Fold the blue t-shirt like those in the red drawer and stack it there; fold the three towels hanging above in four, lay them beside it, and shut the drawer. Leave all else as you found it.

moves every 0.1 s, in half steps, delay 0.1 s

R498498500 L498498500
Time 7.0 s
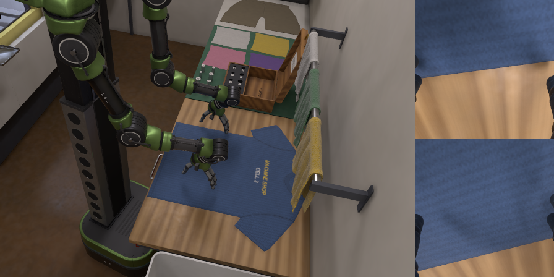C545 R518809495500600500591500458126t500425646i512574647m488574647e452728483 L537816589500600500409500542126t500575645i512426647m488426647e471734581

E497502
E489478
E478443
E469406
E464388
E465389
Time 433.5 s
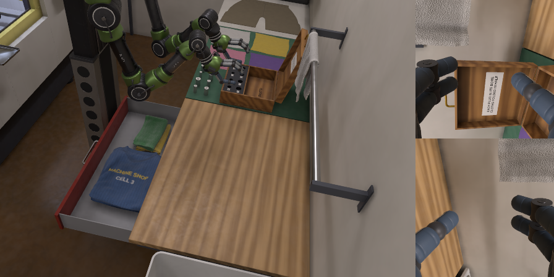C545 R553728576593535486534406494054t500464645i512535647m488535647e445751575 L563728620591535477466594507056t500537646i512464647m488464647e465751665

R590414479498502490500 L586414480498498490500
R590414479498502492500 L586414480498500492500
R592414479498502492500 L588414482498500492500
R592414479499504494500 L588414482
R592416481 L590414479
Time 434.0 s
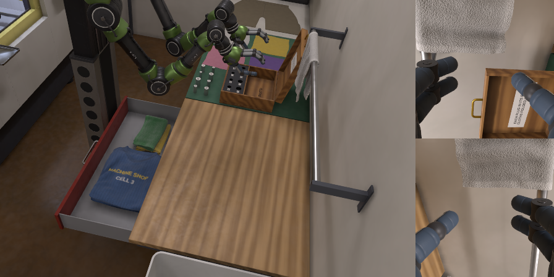C545 R575709571595528484528404495054t500464645i512535647m488535647e467741575 L584709615593528478472596506056t500537646i512464647m488464647e484741655

R592416481 L590414479500498498500
R594416479500502500500 L592416481500498500500
R594420479501504504500 L592420481500498502500
R592428481501504506500 L590428481501498504500
R586438482501504506500 L584440483503498505500
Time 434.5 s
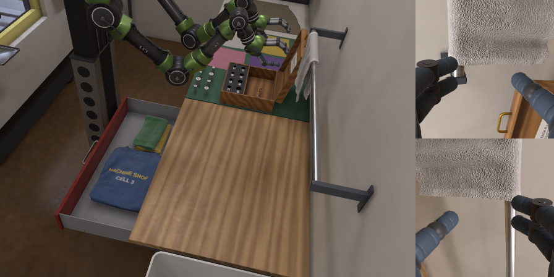C545 R595692566594529482528404494054t500464645i512535647m488535647e487725574 L604692610593529479472596506056t500537646i512464647m488464647e502725648

R572452485501502506500 L572454485503498505500
R557466488501502506500 L557466488503500505500
R535480493 L535480493501500504500
L516488497
hold
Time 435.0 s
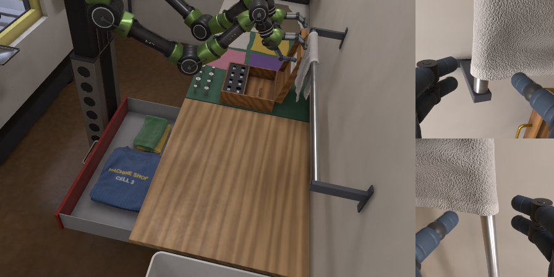C545 R608685563592533480532406493054t500464645i512535647m488535647e499709573 L617685608592532480468595507056t500537646i512464647m488464647e514709645

hold
hold
hold
hold
R502498500498500502500 L502500500501500504500
R506496499499500506500 L508498498501500506500
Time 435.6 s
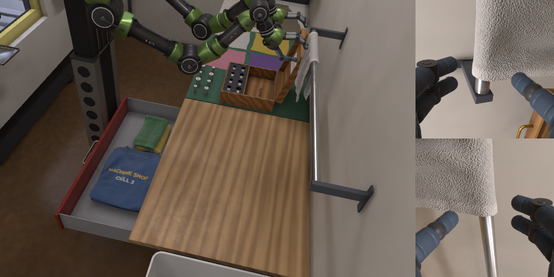C545 R609684563592533480532406493054t500464645i512535647m488535647e499708573 L617684607592533480468595507056t500537646i512464647m488464647e514708645

R514494499502500510500 L516496499502500510500
R518494498503500514500 L522496497503500514500
R524498497504500518500 L526496497504500518500
R527498494504500520500 L530498496504500522500
R529500494505500523500 L529500494505500523500
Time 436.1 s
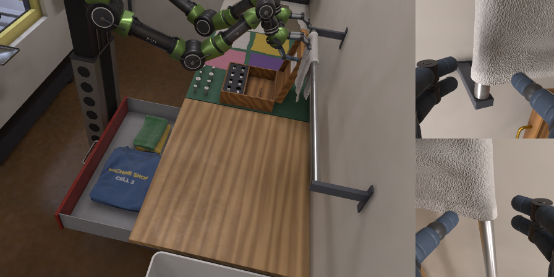C545 R612684563590539480538408492054t500464645i512535647m488535647e503701572 L621685607590539480462592508056t500537646i512464647m488464647e518702644

R529502494505500525500 L529502494505500525500
R529504494505500525500 L527504494505500525500
R527506492505500525500 L525506495505500525500
R521506494504500522500 L523506495505500523500
R518506496504500518500 L518506496504500522500
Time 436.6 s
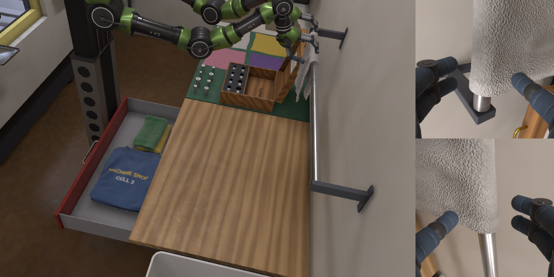C545 R619686561581556482555417489054t500464645i512535647m488535647e509684571 L628686605581556483445583512056t500537646i512464647m488464647e524685643

R512506498503500514500 L514504497504500520500
R506504499502500512500 L506504501503500516500
R502502500 L500502502
R498500500
hold
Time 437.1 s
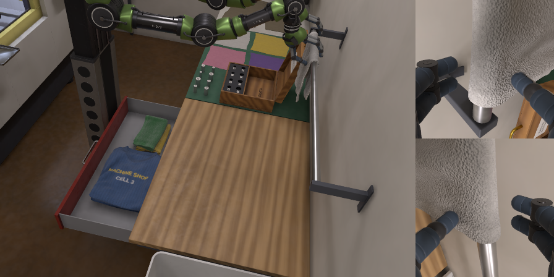C545 R623687561575564483563423487054t500464645i512535647m488535647e511671570 L632688604573566484435575514056t500537646i512464647m488464647e527667643

hold
hold
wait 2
R490498500 L490498502
hold
R490498500 L490498502
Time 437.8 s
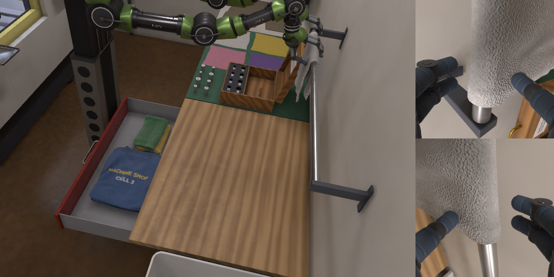C545 R623688561574565484563424487054t500464645i512535647m488535647e511670570 L632688605573567484434574514056t500537646i512464647m488464647e527667643

hold
hold
hold
R496498501t500505500i500495500m500495500 Lt500495500i500505500m500505500
R498500500
Rt500505500i500495500m500495500 L496500503t500495500i500505500m500505500
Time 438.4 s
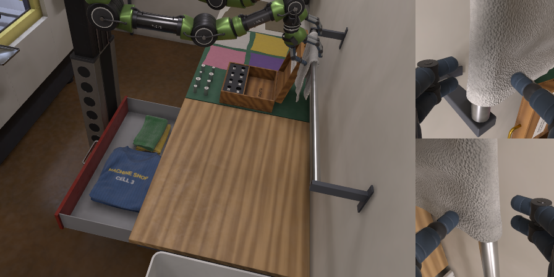C545 R622688560574565484563424487051t500465646i512534647m488534647e511672570 L631688605573567484434574514052t500535646i512466647m488466647e527668643

R498500500t500505500i500495500m500495500 Lt500495500i500505500m500506500
Rt500505500i500495500m500495500 Lt500495500i500505500m500506500
Rt500505500i500495500m500495500 Lt500495500i500505500m500506500
Rt500505500i500495500m500495500 L494498501t500495500i500505500m500506500
Rt500505500i500495500m500495500 Lt500495500i500505500m500506500
